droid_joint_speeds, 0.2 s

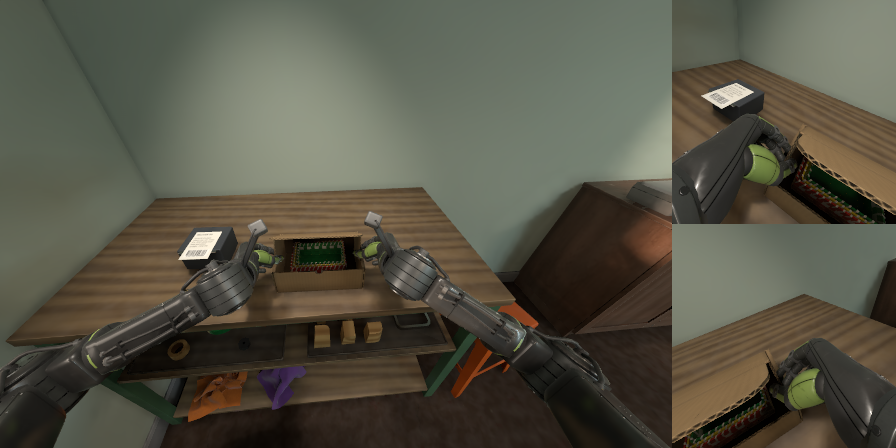R joints 45 29 -51 123 11 -90 116, 522 -66 109, 46 57 -68, 77 -64 -1, 7, tips 20 34 125, 21 60 125, 5 52 124, -13 53 121, -28 55 110. L joints 45 44 -53 130 12 -91 127, 509 154 100, 56 -48 -67, -64 -77 1, 6, tips 19 -36 124, 21 -61 125, 4 -53 124, -12 -54 121, -28 -55 109. Torso joints 349. Base. Head 0 37. Camera 108 1 512, 80 0 -61, 0 -100 0

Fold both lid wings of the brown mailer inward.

[0.15, -0.01, -0.05, 0.00, 0.07, -0.11, 0.05, 0.86, 0.000, -0.022, 0.001, 0.000, 0.023, -0.004, 0.003, 0.026, 0.004, 0.000, 0.025, 0.000, 0.000, 0.027, 0.000, 0.10, -0.08, 0.02, 0.00, 0.03, -0.16, -0.04, 0.87, 0.001, 0.019, 0.001, 0.000, -0.022, 0.000, 0.004, -0.026, 0.001, 0.000, -0.025, 0.000, 0.000, -0.025, 0.000, 0.001, 0.000, 0.000, 0.00, 0.00, 0.00]
